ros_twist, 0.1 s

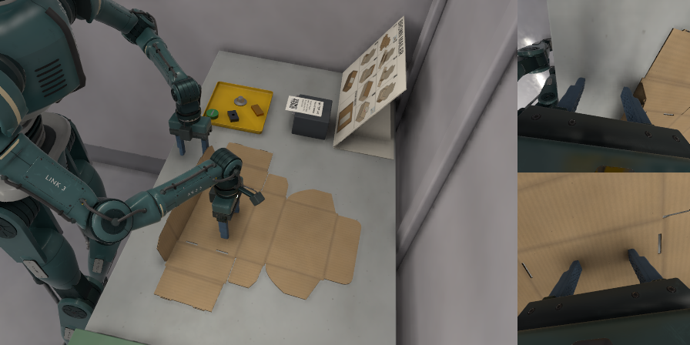R 493 -34 16, 9 -2 -100, -18 -98 0, 80. L 356 193 26, 11 -8 -99, 98 -17 12, 62. Base. Camera 552 -803 1016, 0 69 -72, 99 9 8

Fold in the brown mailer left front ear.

right_twist: {linear: {x: 0.000, y: 0.000, z: 0.000}, angular: {x: 0.00, y: 0.00, z: 0.00}}
right_gripper: {position: 0.080}
left_twist: {linear: {x: 0.116, y: -0.041, z: 0.000}, angular: {x: -0.14, y: 0.02, z: 0.00}}
left_gripper: {position: 0.062}
cmd_vel: {linear: {x: 0.000, y: 0.000}, angular: {z: 0.00}}
